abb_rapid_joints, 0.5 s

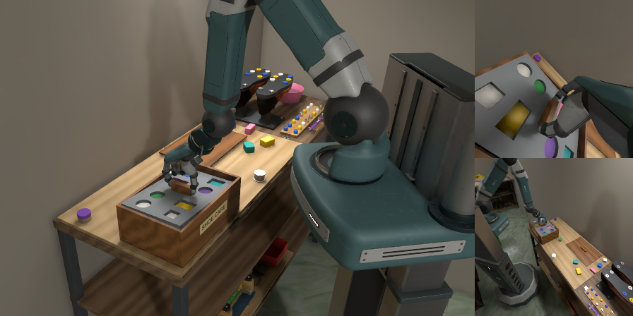R joints 46 38 137 -30 -6, 353 -285 136, -7 -2 -100, 75 -65 -4, 35, tips 15 13 124, 16 82 125, 7 45 62. Torso joints 770. Base. Camera 419 673 774, -18 -85 -50, -98 19 4
MoveAbsJ [45.8,37.7,137.4,-29.7,-6.1], vmax, fine, tool0;
g_MoveTo 35.4;
Set_thumb [15.0,13.3,124.5];
Set_index [15.8,82.1,125.4];
Set_middle [6.6,45.3,62.5];
Set_torso [770.0];
Set_base [0.0,0.0,0.0];

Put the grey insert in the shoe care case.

MoveAbsJ [45.6,40.1,136.9,-31.7,-5.9], vmax, fine, tool0;
g_MoveTo 20.5;
Set_thumb [17.2,37.7,119.6];
Set_index [17.2,59.4,121.4];
Set_middle [6.6,45.4,62.5];
